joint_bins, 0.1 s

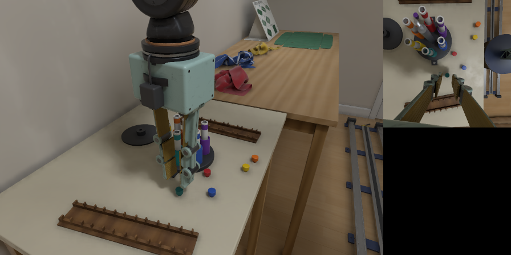R joints -7 42 116 -1 21 109, 711 87 68, 1 -1 -100, -98 17 -1, 33. Torso joints 147. Camera 497 432 407, 40 -77 -50, -89 -45 -2

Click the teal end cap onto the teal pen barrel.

128 129 127 130 128 126 48 128
